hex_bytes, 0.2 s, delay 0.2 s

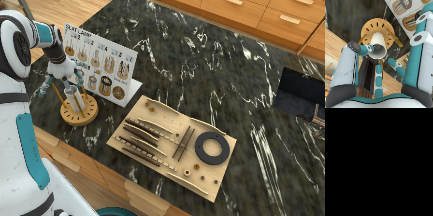R -347 743 596, 0 100 0, 82 0 -57, 51, tips 0 -32 147, 111 -36 131, 19 27 147, -20 28 147, -111 -37 130. Base. Camera 954, 6 83 55, 100 -7 0

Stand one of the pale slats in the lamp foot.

917A648AC7F57EB653E1D80082C8018008008007E77DE80181A7DE801800800800800800800
